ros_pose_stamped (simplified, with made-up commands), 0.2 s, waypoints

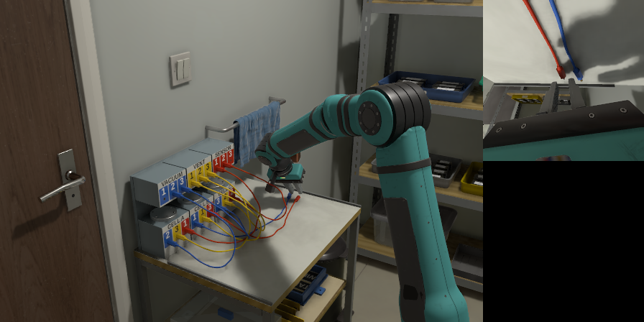R 789 -263 39, 10 -56 -82, 89 42 -18, 20. Base. Camera -283 763 769, 74 -55 -39, -61 -79 -2
pose: {position: {x: 0.7893, y: -0.2629, z: 0.0394}, orientation: {x: 0.488, y: 0.821, z: -0.225, w: 0.194}}
gripper: {position: 0.0204}
base: {forward: 0.0000, left: 0.0000, turn_left: 0.000}

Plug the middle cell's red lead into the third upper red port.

pose: {position: {x: 0.7804, y: -0.2593, z: 0.0381}, orientation: {x: 0.511, y: 0.812, z: -0.155, w: 0.236}}
base: {forward: -0.0001, left: 0.0001, turn_left: 0.000}
